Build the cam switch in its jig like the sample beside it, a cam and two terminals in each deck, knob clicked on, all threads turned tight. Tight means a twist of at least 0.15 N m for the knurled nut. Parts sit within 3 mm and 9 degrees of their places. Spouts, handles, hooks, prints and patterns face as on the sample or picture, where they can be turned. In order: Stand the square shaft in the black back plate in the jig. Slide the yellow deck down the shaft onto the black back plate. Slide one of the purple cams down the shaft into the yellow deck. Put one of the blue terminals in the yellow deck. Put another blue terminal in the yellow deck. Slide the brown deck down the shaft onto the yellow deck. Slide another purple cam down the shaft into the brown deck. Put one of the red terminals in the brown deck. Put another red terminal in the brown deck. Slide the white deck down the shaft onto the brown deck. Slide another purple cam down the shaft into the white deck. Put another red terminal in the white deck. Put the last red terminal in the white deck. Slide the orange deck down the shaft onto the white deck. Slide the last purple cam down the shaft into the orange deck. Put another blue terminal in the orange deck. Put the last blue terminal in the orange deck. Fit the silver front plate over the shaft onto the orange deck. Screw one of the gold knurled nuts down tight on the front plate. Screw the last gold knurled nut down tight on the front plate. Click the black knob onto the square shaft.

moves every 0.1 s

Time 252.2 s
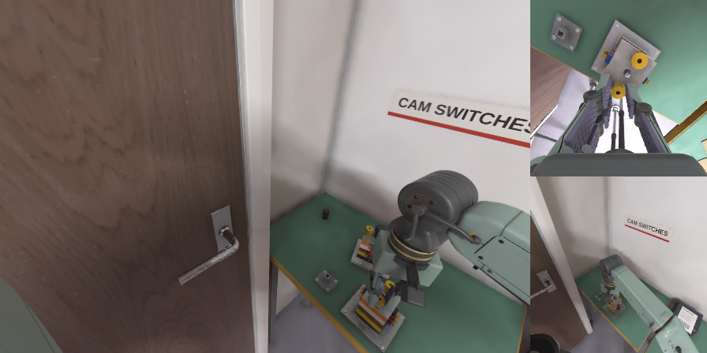C533 R557607305500600500590500456018e594558224

R500500500500559500500
R500500500500559500500e494485496
R499500500500558500500e498495499
R499500500500557500500e500500500
R499500500500558500500e501502500
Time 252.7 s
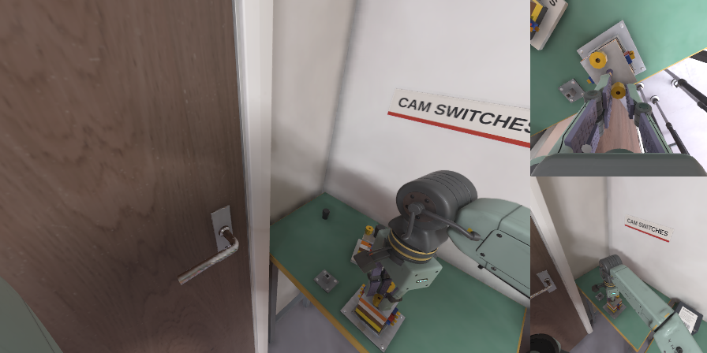C533 R557607305501600500506500400018e591550222

R500500500500557501500e500500498
R500500501500558501500e501501500
R500500501500558500500e500499500
R499500501500558500500e500500501
R500500500500559500500e500502500
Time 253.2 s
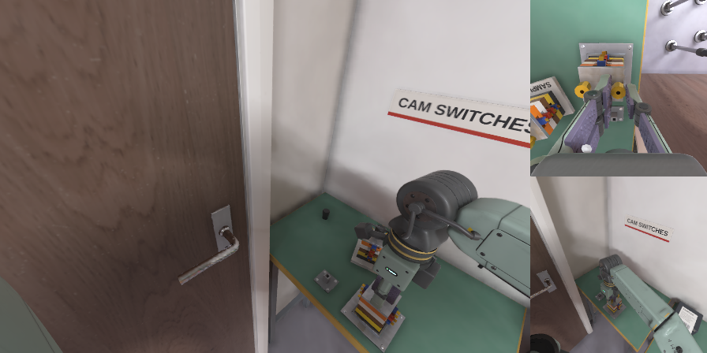C533 R557607305500600500417500445018e591550222

R500501500500557500500e499499499
R500501501500558500500e501501501
R500500501500558500500e500499501
R500500501500558500500e500500501
R501500501500557500500e500501500
